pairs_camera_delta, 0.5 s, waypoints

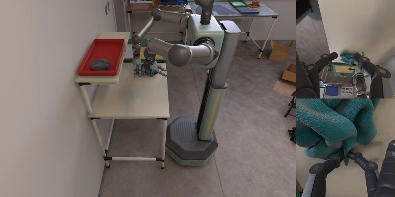R -103 -266 1806, 0 71 70, 6 70 -71, 1, tips 0 -10 144, 23 94 137, 0 8 147, -23 97 134. L 20 -178 1355, 4 39 92, -100 0 5, 34, tips 0 26 145, 23 -103 129, 0 -25 146, -23 -95 135. Base. Camera 1039, -2 -74 -67

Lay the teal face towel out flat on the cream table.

R: position x=+12 y=-37 z=-34 rotation rx=+0.0 ry=+0.0 rz=+0.1 grip=-1 thumb thumb_x=+0 thumb_y=+24 thumb_z=-14 index index_x=+0 index_y=-4 index_z=+3 middle middle_x=+0 middle_y=-36 middle_z=-24 ring ring_x=+0 ring_y=-10 ring_z=+7 | L: position x=+1 y=+0 z=+0 grip=+1 thumb thumb_x=+0 thumb_y=+1 thumb_z=+0 index index_x=+0 index_y=+1 index_z=+1 middle middle_x=+0 middle_y=+0 middle_z=+0 ring ring_x=+0 ring_y=-4 ring_z=-4 | base forward=+0 left=+0 turn_left=+0.0
